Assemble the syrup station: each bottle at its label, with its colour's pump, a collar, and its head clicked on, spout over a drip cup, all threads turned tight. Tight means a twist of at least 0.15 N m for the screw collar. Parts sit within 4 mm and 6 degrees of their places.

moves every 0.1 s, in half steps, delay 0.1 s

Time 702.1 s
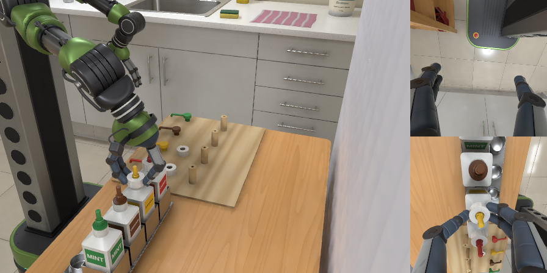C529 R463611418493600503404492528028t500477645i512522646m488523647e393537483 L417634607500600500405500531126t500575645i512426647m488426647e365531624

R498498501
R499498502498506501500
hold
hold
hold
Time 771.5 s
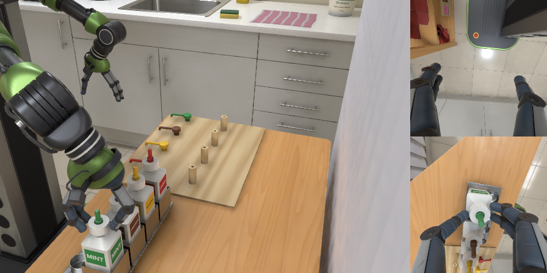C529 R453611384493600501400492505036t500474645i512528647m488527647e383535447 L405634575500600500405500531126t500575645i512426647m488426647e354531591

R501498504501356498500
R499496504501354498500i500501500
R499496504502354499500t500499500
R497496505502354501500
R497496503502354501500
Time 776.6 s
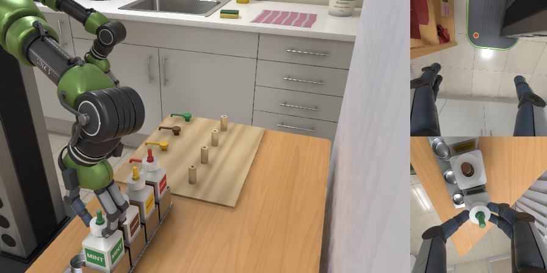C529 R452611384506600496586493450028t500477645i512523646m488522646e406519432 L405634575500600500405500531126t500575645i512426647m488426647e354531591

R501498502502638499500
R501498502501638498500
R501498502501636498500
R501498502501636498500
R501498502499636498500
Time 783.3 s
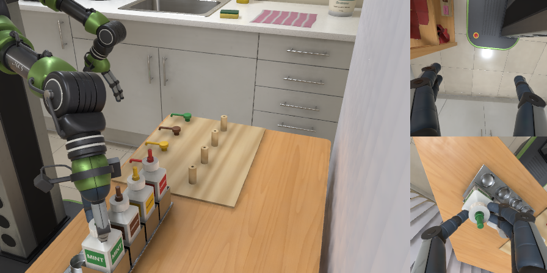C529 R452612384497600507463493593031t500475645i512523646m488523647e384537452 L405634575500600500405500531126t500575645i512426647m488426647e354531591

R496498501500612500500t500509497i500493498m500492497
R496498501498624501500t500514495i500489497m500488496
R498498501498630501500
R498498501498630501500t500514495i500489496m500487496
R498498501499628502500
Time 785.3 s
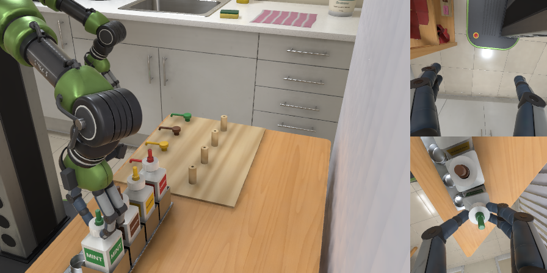C529 R452612385506600496587493452028t500476645i512521646m488522646e406519432 L405634575500600500405500531126t500575645i512426647m488426647e354531591

hold
hold
R499496502t500507498i500495498m500494498
R499496502500496500500t500501500i500499500m500500501
R499496502500492500500t500498500i500501500m500502500
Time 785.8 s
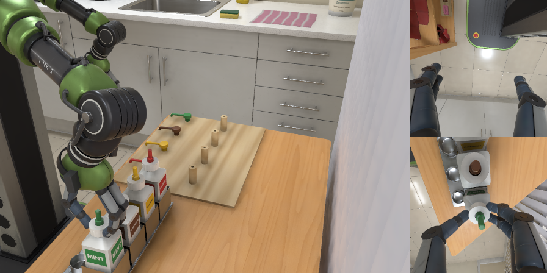C529 R452612384507600498595493470028t500477644i512522646m488521646e406520433 L405634575500600500405500531126t500575645i512426647m488426647e354531591

R499496502500488500500t500497500i500503500m500503500
R498496501500476500500t500497500i500504500m500504500
R498496501500462500500t500495500i500506500m500507500
R498498501499440498500i500505500
R498498501500424500500
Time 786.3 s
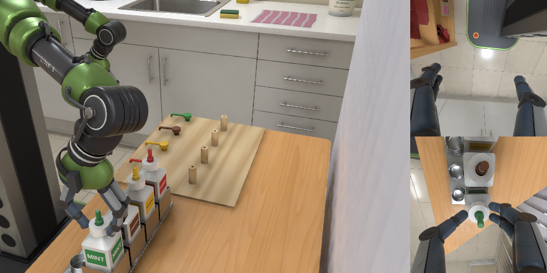C529 R452611384507600499599493486039t500471645i512527646m488527647e405521434 L405634575500600500405500531126t500575645i512426647m488426647e354531591

R498498501500422500500i500502500
R498494501498434501500
R498484501498456501500t500500501
R497468505498476501500
R497452518498484501500
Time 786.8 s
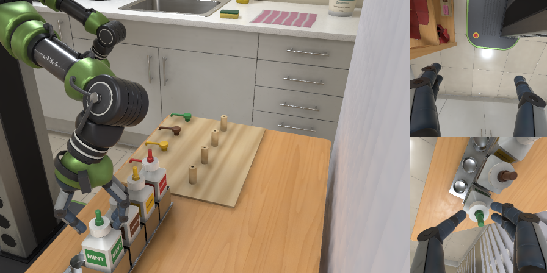C529 R452610384507600502595493530044t500469645i512530646m488530647e402526440 L405634575500600500405500531126t500575645i512426647m488426647e354531591

R496440537498482501500
R494440558498476501500
R491446576498468501500
R489466591498462501500
R490488601497458503500
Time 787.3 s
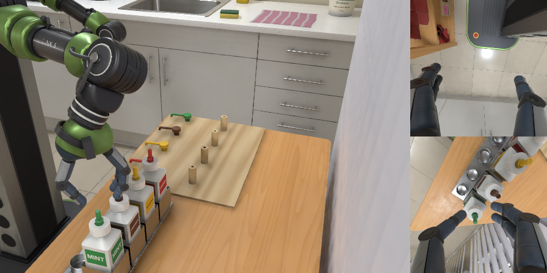C529 R451600391506600502590494542044t500469646i512530646m488530647e395532448 L405634575500600500405500531126t500575645i512426647m488426647e354531591

R490512607497454503500
R489528612497452503500
R487538612499452502500
R488542614499452502500
R487544612499452502500
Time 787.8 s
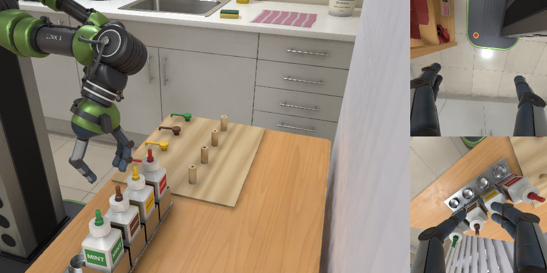C529 R449603415503600501571497571044t500469646i512530646m488530647e383539462 L405634575500600500405500531126t500575645i512426647m488426647e354531591

R487544612498450501500
R489544612498450501500
R489542612499452502500
R490542607499454502500
R490538599501458502500
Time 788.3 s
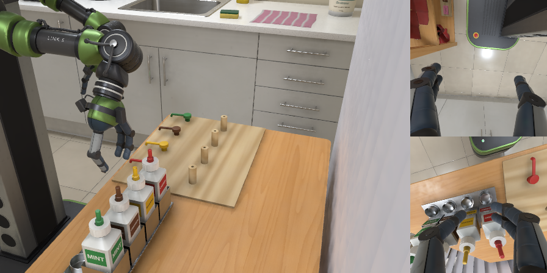C529 R448611435502600500546499589044t500469646i512530646m488530647e372541470 L405634575500600500405500531126t500575645i512426647m488426647e354531591

R490530580501466502500
R492522557501474502500
R495512533
R496506516502492499500
hold
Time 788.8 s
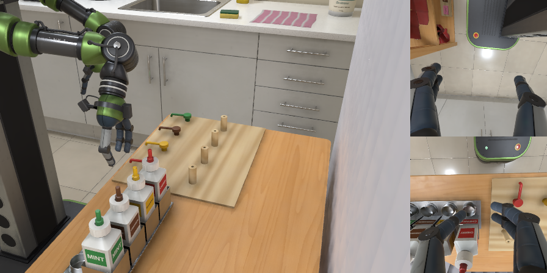C529 R446617451500600499524501597044t500469646i512530646m488530647e367542473 L405634575500600500405500531126t500575645i512426647m488426647e354531591

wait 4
R499500498
hold
hold
hold
B500501500
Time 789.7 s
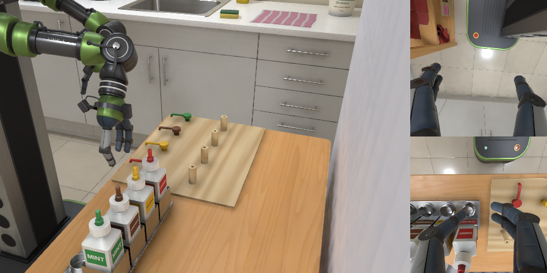C529 R446617451500600500523500597044t500469646i512530646m488530647e366542473 L405634575500600500405500531126t500575645i512426647m488426647e354531591

B501509500
B504522500
B506537500
B507547500
B508550500
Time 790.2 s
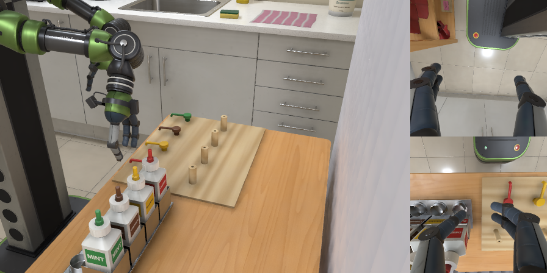C529 R451618460500600501523499597044t500469646i512530646m488530647e370542480 L410634584500600501405500531126t500575645i512426647m488426647e358531598

B508547500
B506537499
B503523499
hold
hold
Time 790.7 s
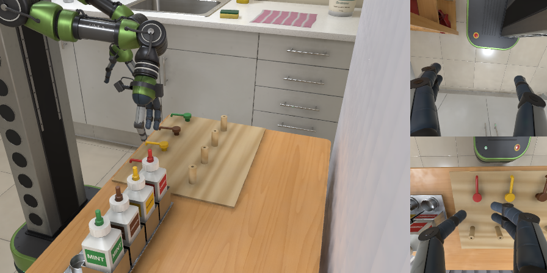C529 R461617479500600500523500597044t500469646i512530646m488530647e380542500 L420635604500600499405500531126t500575645i512426647m488426647e368531619

hold
hold
hold
hold
hold
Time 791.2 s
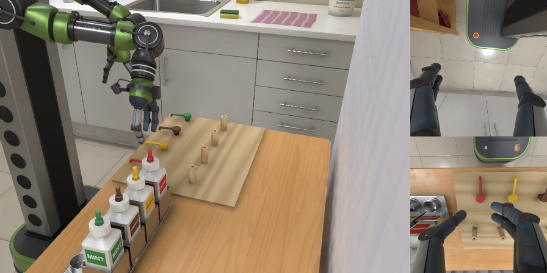C529 R459618477500600501523499597044t500469646i512530646m488530647e380542500 L419634601500600500405500531126t500575645i512426647m488426647e367531618

hold
hold
hold
hold
hold
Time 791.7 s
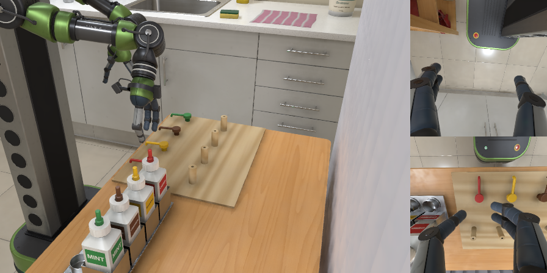C529 R460617478500600500523500597044t500469646i512530646m488530647e380542500 L419634602500600500405500531126t500575645i512426647m488426647e368531618

hold
R499502502 L499502502
R498514501e500514500 L498514501e500514500
R498532501e500532500 L498532501e500532500
R499550498e502548499 L499550498e502548499
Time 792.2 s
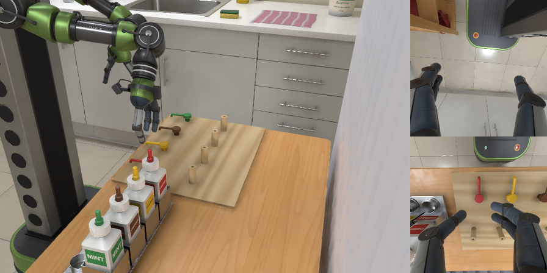C529 R460618478500600500523500597044t500469646i512530646m488530647e380542500 L419635602500600500405500531126t500575645i512426647m488426647e368531618

R500560500e502554499 L500562500e504556499
R500564500e502556499 L500564500e506558498
R500558500e500556500 L500558500e502556499
R498542501e498554501 L498542501e494552502
hold
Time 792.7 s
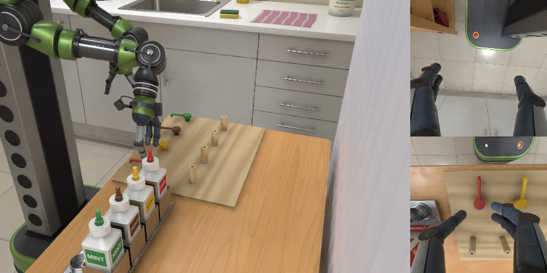C529 R460631478500600500523500597044t500469646i512530646m488530647e381552500 L419647602500600500405500531126t500575645i512426647m488426647e368542618

hold
hold
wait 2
R500500500
hold
hold
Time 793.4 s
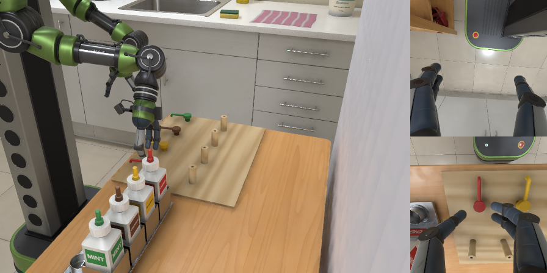C529 R460632478500600500523500597044t500469646i512530646m488530647e380557500 L419649602500600500405500531126t500575645i512426647m488426647e368546618

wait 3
R500508500t500502500i500499501m500498500
R500516500500502500500t500503499i500498500m500497499
R502530499t500507498i500495499m500494499
R502540499t500501500i500499500m500499500
R500540500t500498500
R498532501t500497501
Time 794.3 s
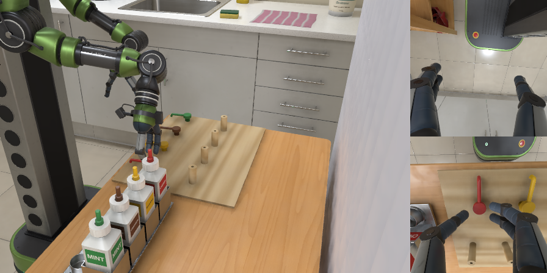C529 R460636478500600500524500597035t500474645i512527646m488526646e382557500 L419649602500600500405500531126t500575645i512426647m488426647e368546618

R498520501
hold
hold
hold
hold
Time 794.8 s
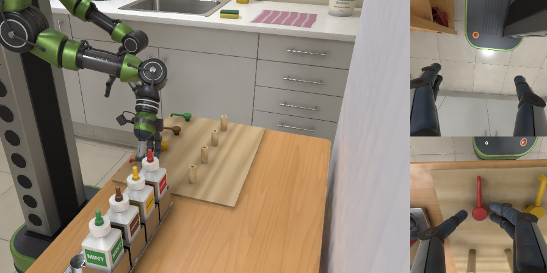C529 R460641478500600500524500597040t500471645i512528647m488528647e383556500 L419649602500600500405500531126t500575645i512426647m488426647e368546618

R500500500t500508500i500491500m500491500
Rt500512500i500488500m500488500
Rt500512500i500487500m500487500
Rt500504499i500497499m500497499
Rt500509496i500493497m500493497
Rt500517492i500487494m500487494
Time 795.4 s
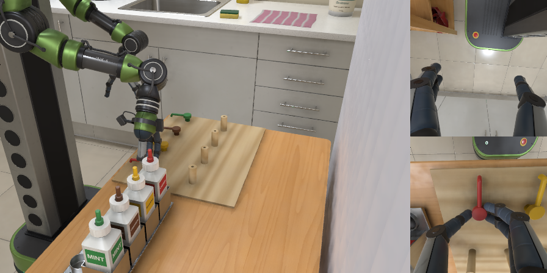C529 R460641478500600500524500597021t500480646i512518647m488518647e383556500 L419649602500600500405500531126t500575645i512426647m488426647e368546618

R498488501t500520491i500484494m500484494
R499474498
R500454487m500484494
R505440474
R511426451
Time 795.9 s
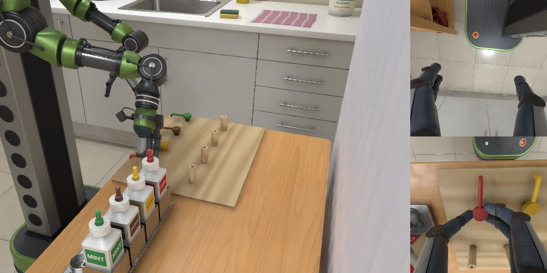C529 R460638477500600500524500597017t500483644i512517646m488518646e382557500 L419649602500600500405500531126t500575645i512426647m488426647e368546618

R516416433502500501500
R518408420
R520404413502500501500
R520402411
R521402408502500501500
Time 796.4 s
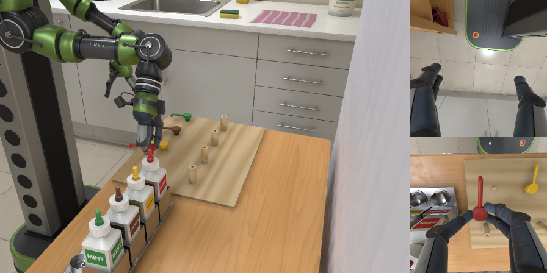C529 R464619463500600502524498597017t500483644i512517646m488517646e384556498 L419649602500600500405500531126t500575645i512426647m488426647e368546618

R521402408
R520402411502500501500
R519408415
R517414422
R513432438501500502500
